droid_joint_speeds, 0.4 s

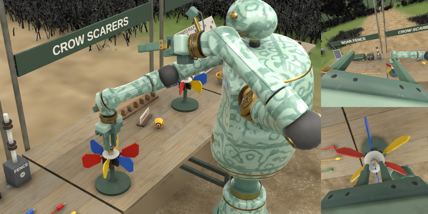R joints 65 2 -64 53 90 -111 -66, 542 -43 198, 0 0 -100, -56 -83 0, 28. L joints 35 110 20 130 -81 55 -14, 348 257 736, 84 -45 -32, -55 -73 -42, 110. Torso joints 470. Base. Camera 299 1385 1221, 3 -86 -51, -100 -3 0

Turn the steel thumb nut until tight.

[-0.02, 0.00, 0.04, 0.02, -0.02, -0.01, 2.02, 0.79, 0.00, 0.00, 0.00, 0.00, 0.00, 0.00, 0.00, 0.00, 0.000, 0.000, 0.000, 0.000]
